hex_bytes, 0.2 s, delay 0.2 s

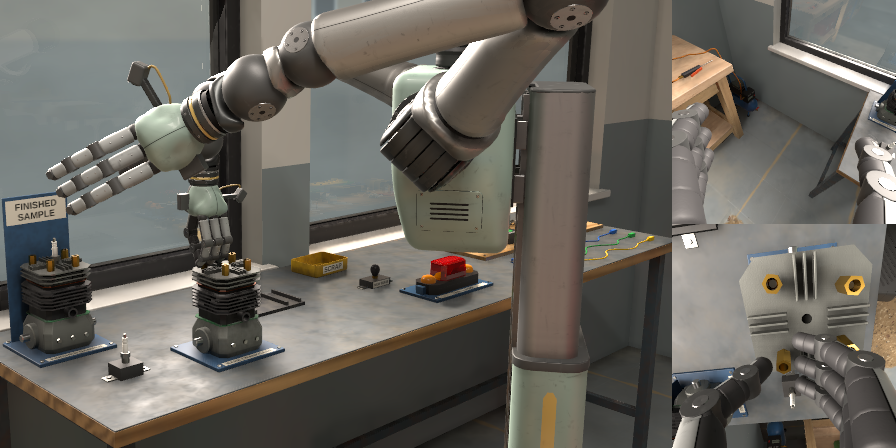R -257 459 1752, -1 100 0, 67 1 -74, 19, tips 0 -20 145, 23 16 146, 0 17 146, -23 17 146. L -287 192 1106, -84 50 22, 25 0 97, 126, tips 0 76 145, 23 -74 147, 0 -74 147, -23 -74 147. Base. Camera 661, 0 22 98, 100 -1 0

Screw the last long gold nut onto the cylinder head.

7FF7FE7FF8047F52AEDA0800800800800800800800800800800800800800800800800800800000800800800800800800800800800800800800800800800
